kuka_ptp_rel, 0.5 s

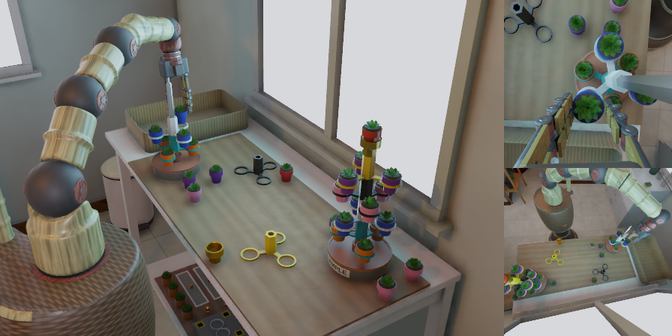R joints -27 51 14 40 -6 81 136, 739 334 223, -5 -14 -99, -95 30 1, 47. Torso joints 237. Base. Camera -475 -963 992, 68 54 -50, 62 -79 -2

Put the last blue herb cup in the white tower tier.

PTP_REL {A1 -0.06, A2 1.00, A3 1.46, A4 0.73, A5 -0.07, A6 -3.09, A7 0.36}
GRIP(44.7)
